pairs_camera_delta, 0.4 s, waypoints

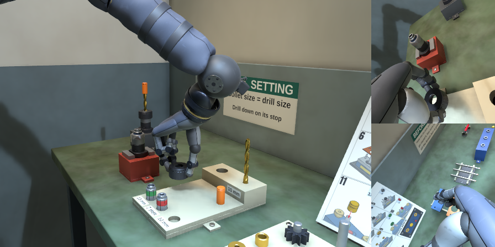R 296 -69 81, 32 48 82, 67 50 -55, 96, tips 15 -12 123, 21 106 124, 4 106 125, -13 107 122, -28 104 102. L -13 90 650, -1 97 24, 74 17 -65, 34, tips 15 -20 124, 23 -69 125, 6 -70 125, -9 -40 59, -21 -39 53. Camera 1169, 1 -97 -24

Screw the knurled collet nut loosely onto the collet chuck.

R: position x=+0 y=+0 z=+0 | L: position x=-29 y=-55 z=+21 rotation rx=+0.2 ry=-26.8 rz=-6.7 grip=-15 thumb thumb_x=+1 thumb_y=-17 thumb_z=-4 index index_x=-1 index_y=+7 index_z=-2 middle middle_x=+0 middle_y=+9 middle_z=-3 ring ring_x=-1 ring_y=-1 ring_z=-2 little little_x=+0 little_y=-1 little_z=-1
